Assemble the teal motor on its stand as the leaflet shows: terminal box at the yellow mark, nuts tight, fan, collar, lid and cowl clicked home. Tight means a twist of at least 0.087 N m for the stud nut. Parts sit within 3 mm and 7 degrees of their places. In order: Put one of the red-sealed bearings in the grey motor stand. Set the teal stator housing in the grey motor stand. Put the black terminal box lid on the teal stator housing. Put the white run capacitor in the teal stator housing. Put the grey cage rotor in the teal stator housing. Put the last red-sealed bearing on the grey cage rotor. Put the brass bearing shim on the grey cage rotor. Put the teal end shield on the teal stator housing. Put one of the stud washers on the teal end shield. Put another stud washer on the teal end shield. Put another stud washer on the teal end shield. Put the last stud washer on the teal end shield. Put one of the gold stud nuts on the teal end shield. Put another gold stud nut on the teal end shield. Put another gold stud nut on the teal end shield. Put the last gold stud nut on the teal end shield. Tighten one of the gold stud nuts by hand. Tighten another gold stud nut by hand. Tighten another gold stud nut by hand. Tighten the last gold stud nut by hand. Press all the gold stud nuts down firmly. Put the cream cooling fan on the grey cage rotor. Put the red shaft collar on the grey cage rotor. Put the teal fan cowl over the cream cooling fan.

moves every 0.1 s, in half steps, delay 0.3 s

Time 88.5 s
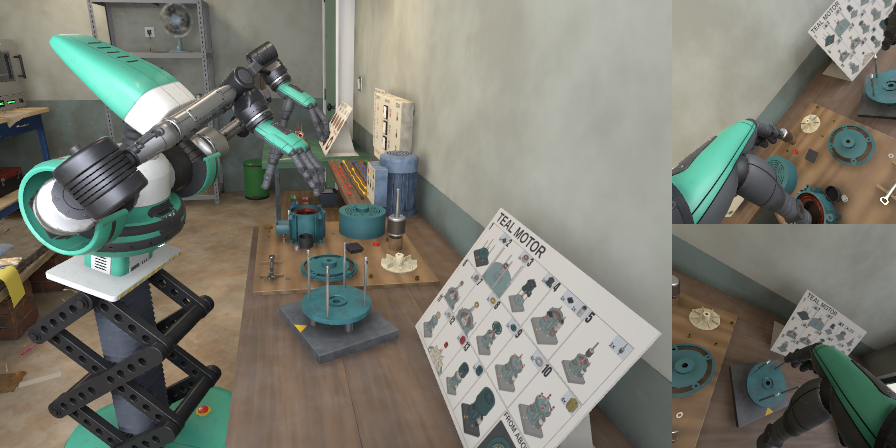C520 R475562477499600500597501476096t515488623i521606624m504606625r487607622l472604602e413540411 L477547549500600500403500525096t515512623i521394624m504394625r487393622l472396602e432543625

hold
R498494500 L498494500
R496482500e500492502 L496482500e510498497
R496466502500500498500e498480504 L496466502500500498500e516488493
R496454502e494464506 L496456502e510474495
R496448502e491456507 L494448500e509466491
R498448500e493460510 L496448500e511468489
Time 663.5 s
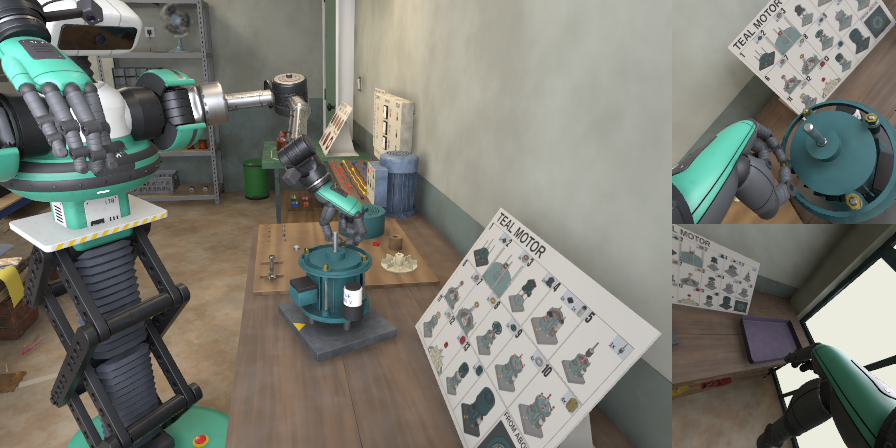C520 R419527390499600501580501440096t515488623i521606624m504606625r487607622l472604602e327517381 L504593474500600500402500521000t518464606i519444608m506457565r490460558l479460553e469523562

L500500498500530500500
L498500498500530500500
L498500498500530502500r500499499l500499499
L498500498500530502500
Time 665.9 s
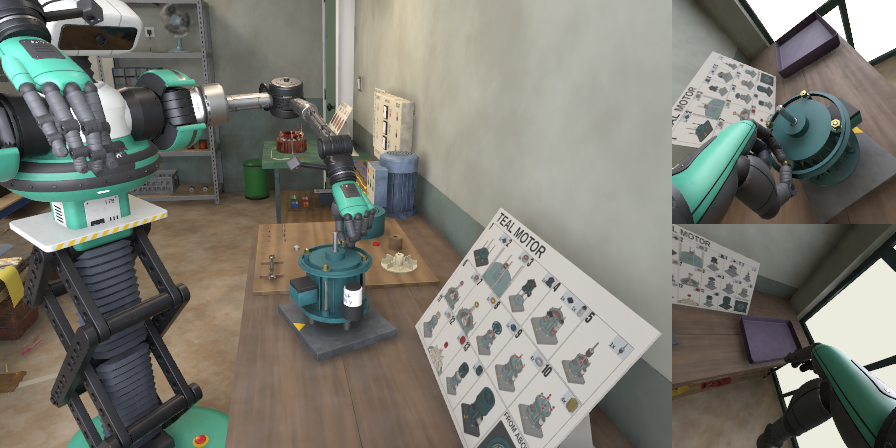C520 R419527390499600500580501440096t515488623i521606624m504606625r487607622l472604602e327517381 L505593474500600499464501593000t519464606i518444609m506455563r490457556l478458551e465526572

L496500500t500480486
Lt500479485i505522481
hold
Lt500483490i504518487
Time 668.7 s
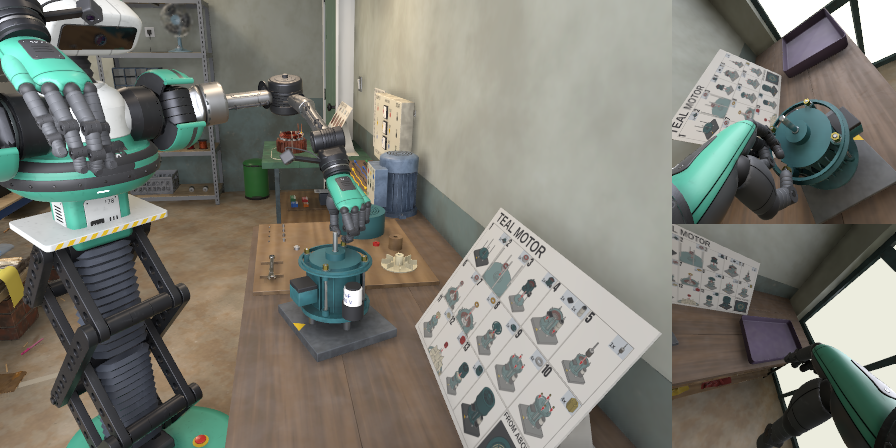C520 R419527390499600501580501440096t515488623i521606624m504606625r487607622l472604602e327517381 L502589472500600500453500588008t517469606i518437608m507457574r490460566l479461559e465524572

L486498493500464500500
L484498493502462500500
L484498493502462500500
L486498493500464500500e508490472
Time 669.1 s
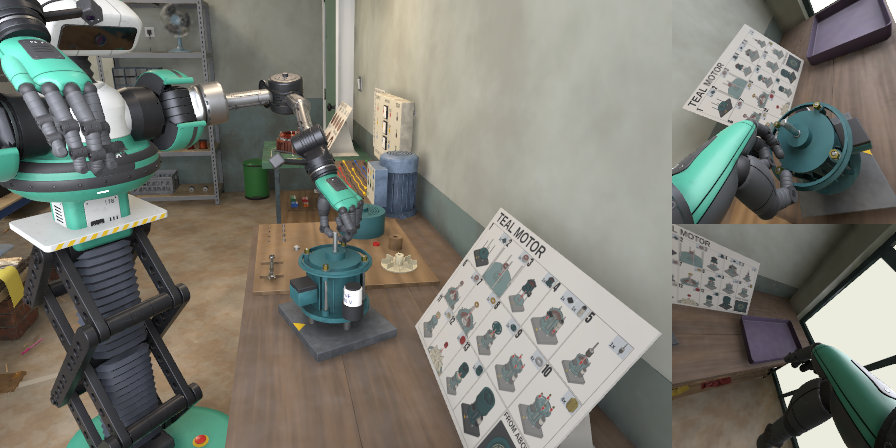C520 R419527390499600500580501440096t515488623i521606624m504606625r487607622l472604602e327517381 L500589471500600499430501571008t517469606i518437608m507457574r490460566l479461559e465523571

L486498495500464500500e510488471
L488496495500462500500e510490467
L486498495502462500500e510492465
L486498493502464500500e510494463
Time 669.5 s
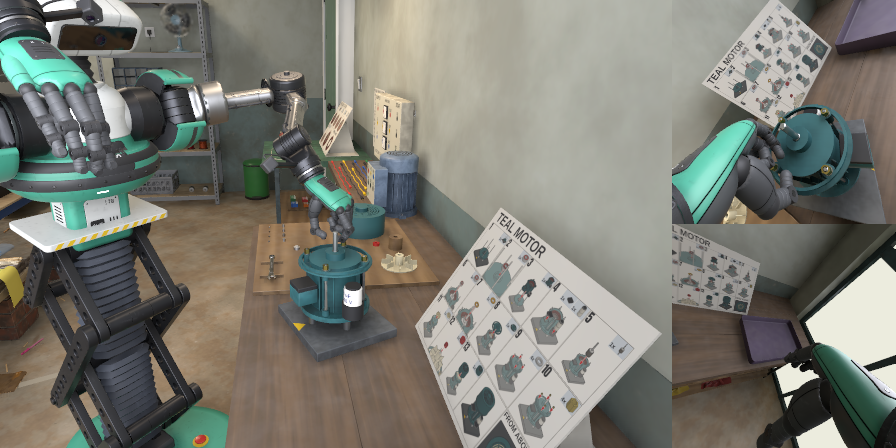C520 R419527390499600501580501440096t515488623i521606624m504606625r487607622l472604602e327517381 L497589470500600500413501549008t517469606i518437608m507457574r490460566l479461559e467522567

L486498493500464500500e509492460
L488496493500464500500e507488456
L488498495502464500500
L486498495502462500500
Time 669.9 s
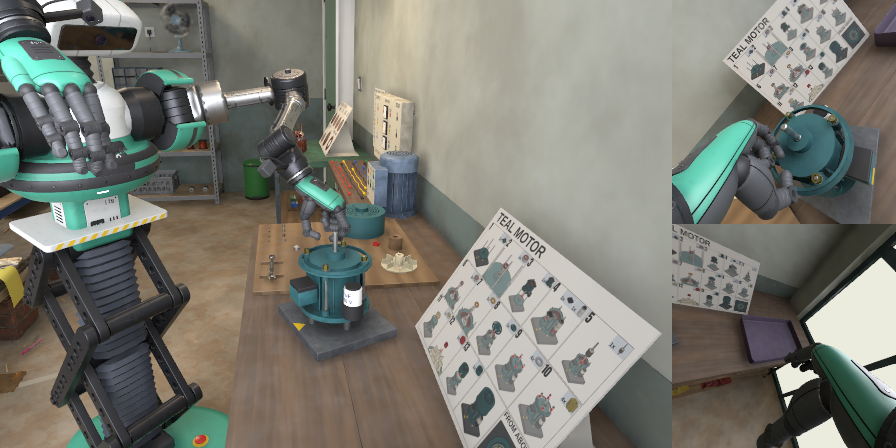C520 R419527390499600501580501440096t515488623i521606624m504606625r487607622l472604602e327517381 L494588468500600500403500523008t517469606i518437608m507457574r490460566l479461559e469520559

L486498495500462500500
L488498495500464500500
L488498493502464500500
L486498493502464500500
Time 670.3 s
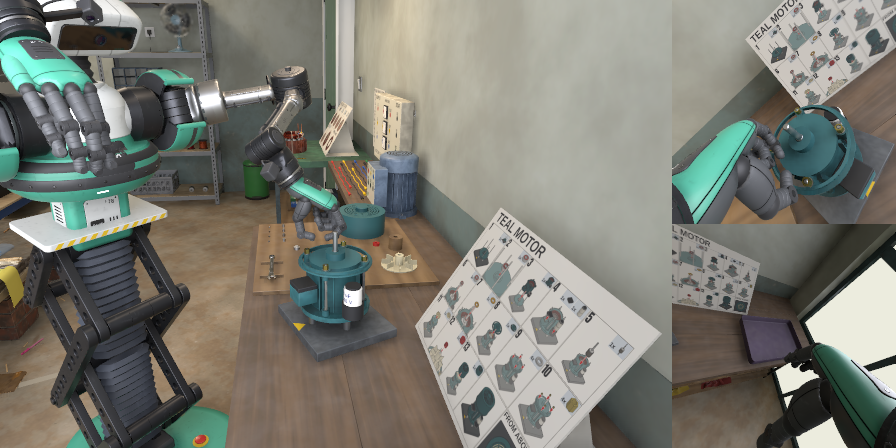C520 R419527390499600500580501440096t515488623i521606624m504606625r487607622l472604602e327517381 L491588467500600500400500494008t517469606i518437608m507457574r490460566l479461559e471518550

L486498493500464500500e501494458
L488496495500464500500e499498462
L488496495502464500500e499506462
L486498495502464500500e498506466
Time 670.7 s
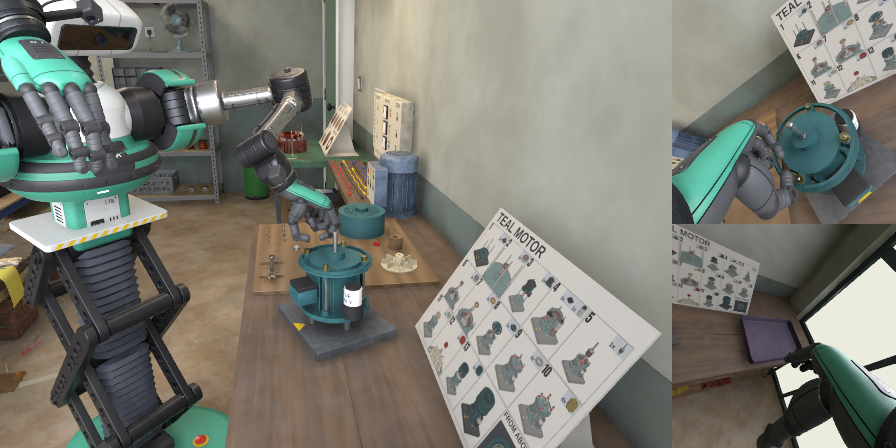C520 R419527390499600500580501440096t515488623i521606624m504606625r487607622l472604602e327517381 L488587466500600500406500467008t517469606i518437608m506457574r490460566l479461559e471519541

L488500495500468500500e496500466
L492514497500480500500e499510480
L498522498500492500500e501514490
L500516500
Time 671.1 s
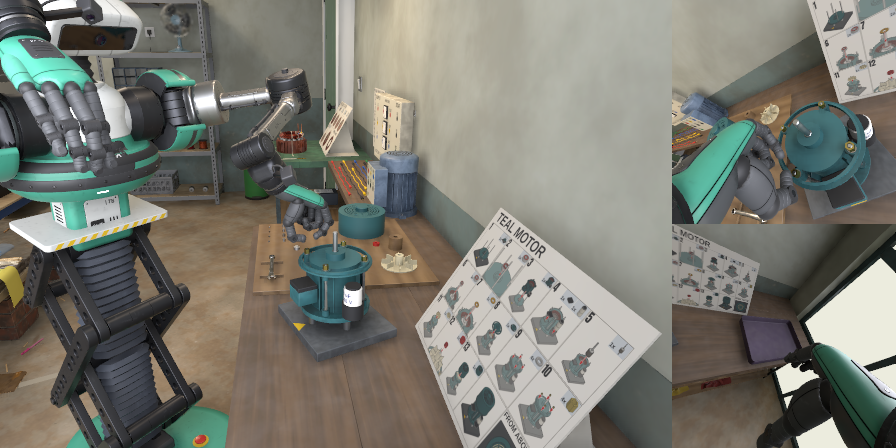C520 R419527390499600500580501440096t515488623i521606624m504606625r487607622l472604602e327517381 L485587465500600500418500443008t517469606i518437608m507457574r490460566l479461559e471519533

L500504500
hold
hold
L498506500
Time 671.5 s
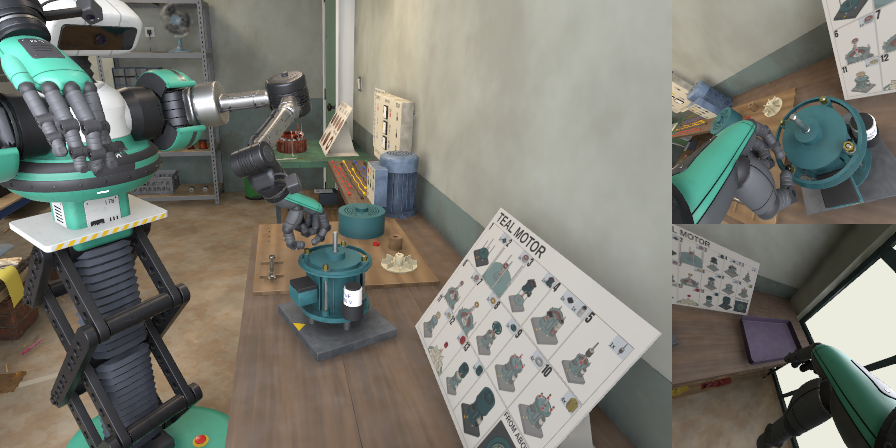C520 R419527389499600501580501440096t515488623i521606624m504606625r487607622l472604602e327517381 L484590464500600500422500437008t517469606i518437608m506457574r490460566l479461559e471521530

L498512498500498500500
L498514498
L498512500
hold
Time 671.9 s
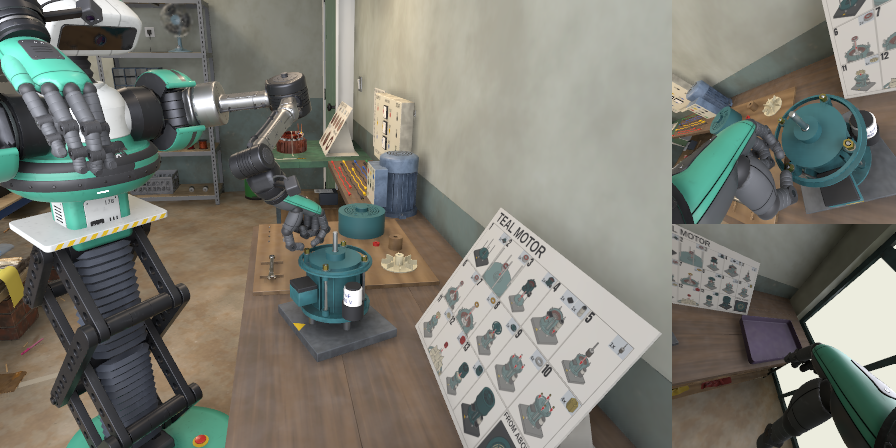C520 R419527390499600501580501440096t515488623i521606624m504606625r487607622l472604602e327517381 L484591464500600500422500437008t517469606i518437608m506457574r490460566l479461559e471521530

hold
hold
L500500500t500496500i500505500
L500502500500502502500
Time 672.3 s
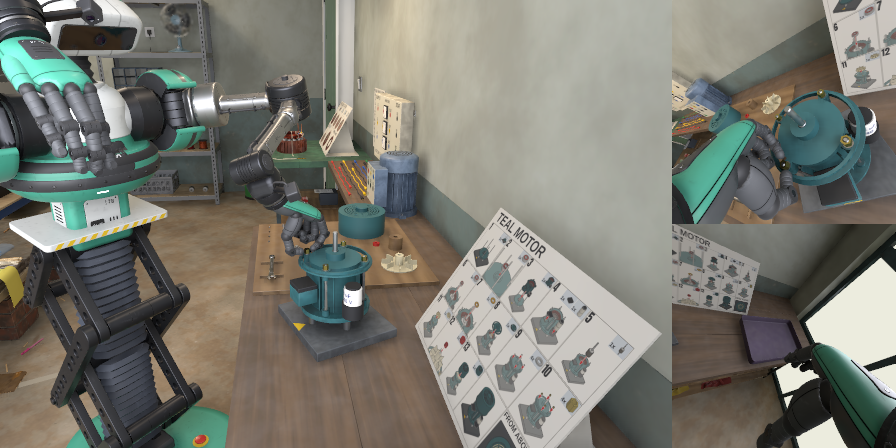C520 R419527390499600501580501440096t515488623i521606624m504606625r487607622l472604602e327517381 L484593464500600500422500437008t517469606i518437608m506457574r490460566l479461559e471522529

Lt500496500i500505500
Li500505500
Lt500503500i500505500
L500500500500502500500i500502500
L500500500500514500500t501493496i501507496m500500498r500500499l500500499
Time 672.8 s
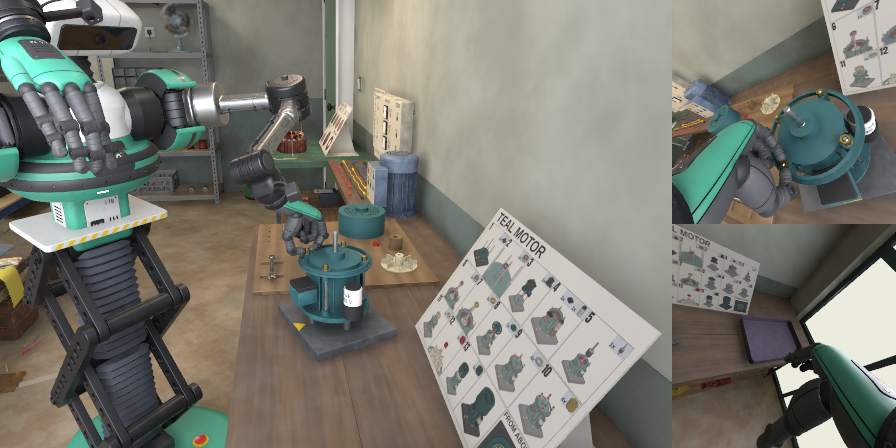C520 R419527390499600501580501440096t515488623i521606624m504606625r487607622l472604602e327517381 L484593464499600500422500438002t517466607i518442608m507457574r490460566l479461559e471523529

L500502500500526500500t502482491i503514490m500500497r500500497l500500497
L500500500500532500500t503476485i505520484m500500497l501500497
L500500498498532500500t503479486m500500497r500500497
L500500498500532500500t503478485i505521484m500500497r500500497l501499497e501492520
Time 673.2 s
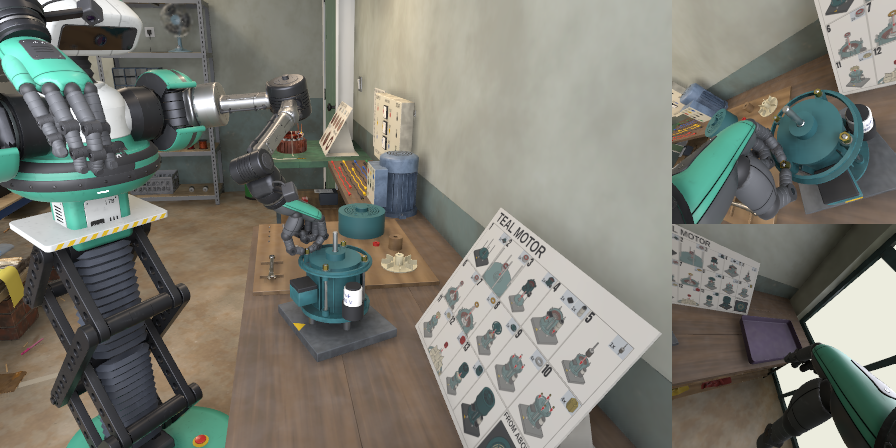C520 R419527390499600501580501440096t515488623i521606624m504606625r487607622l472604602e327517381 L484594464499600500418500443001t518466606i519444608m507457573r490460565l479461559e471522530

L500500496500532500500m500500497
L500500496500534500500m500500497r500500497
L502500494500534502500i505522484m500500497r500500497l500500498
L502500494500534502500
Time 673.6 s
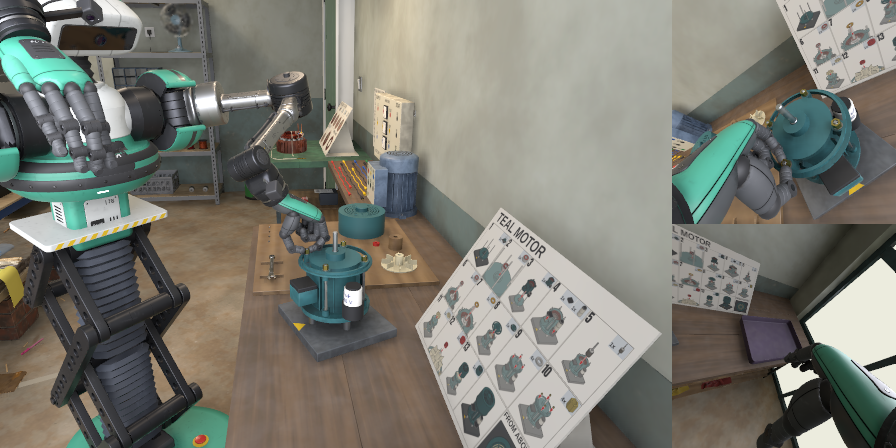C520 R419527390499600500580501440096t515488623i521606624m504606625r487607622l472604602e327517381 L484594465500600500407500464000t519464606i519444608m507456570r490460561l479460555e471521535

L500502494498534500500i506522483m500500497r500499497l500500498e498492526
L499502492498534500500
L499502492500532502500
L499502492500520502500t500479485i505522483m500499498r499499499l500499499
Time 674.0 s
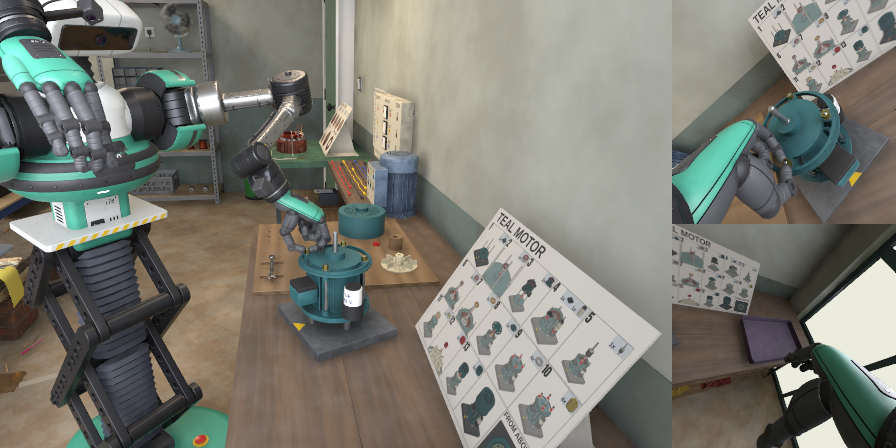C520 R419527390499600500580501440096t515488623i521606624m504606625r487607622l472604602e327517381 L485593465500600500401500488000t520464606i519444608m507456566r490460558l479460553e472521542

hold
hold
Lt500484490i504517488r500499499
Lt500494497i501506497r501500500
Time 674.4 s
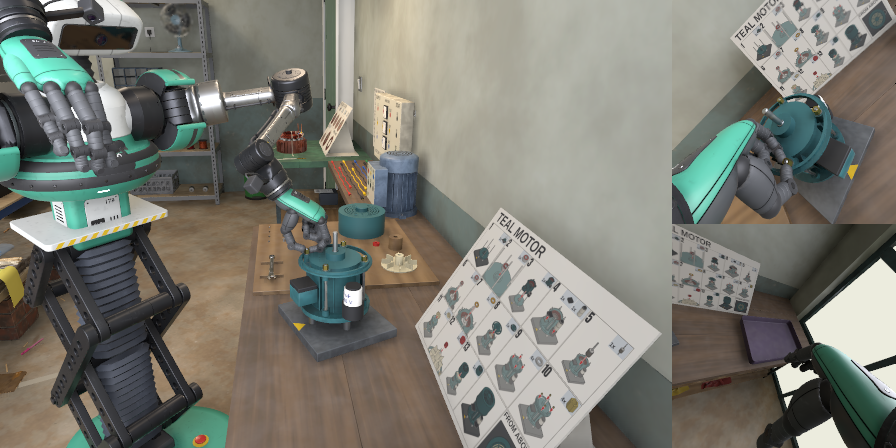C520 R419527390499600500580501440096t515488623i521606624m504606625r487607622l472604602e327517381 L485593465500600500400500505000t520463606i519444608m507456564r490459557l479460551e471520547

Lt500501500i500499500m500500501
Lt501502500r500501500
Lt501503500i500498500
Lt501503500i500498500
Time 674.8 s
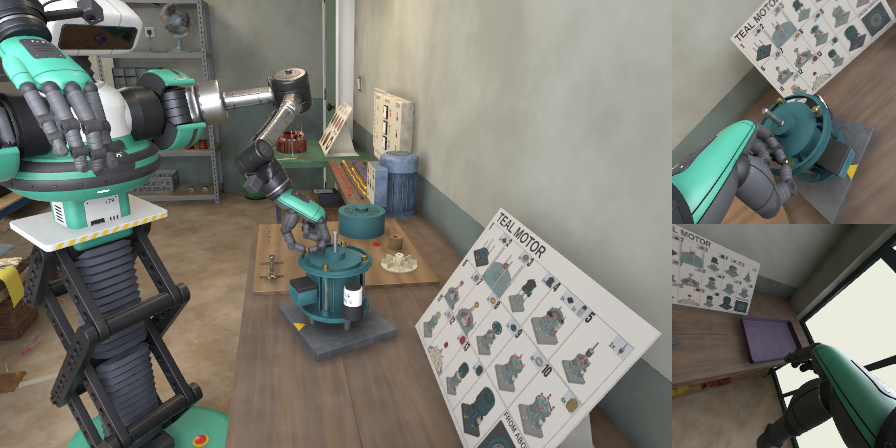C520 R419527390499600500580501440096t515488623i521606624m504606625r487607622l472604602e327517381 L485593465500600500400500505000t520463606i519444608m507455563r490458556l478459551e471520547

L498502498t500504501i499497500
Lt500502500i499497500
Li499497500
hold
